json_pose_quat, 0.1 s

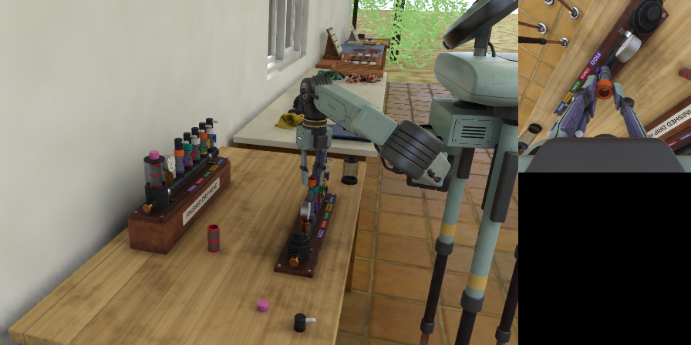R 542 0 984, 0 0 -100, 88 48 0, 26. Base. Camera 559 1189 1459, 10 -93 -36, -99 -12 2
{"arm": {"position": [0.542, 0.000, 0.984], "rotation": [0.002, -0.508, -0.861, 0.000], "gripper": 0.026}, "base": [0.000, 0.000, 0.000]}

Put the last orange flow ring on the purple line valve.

{"arm": {"position": [0.542, 0.001, 0.980], "gripper": 0.018}}
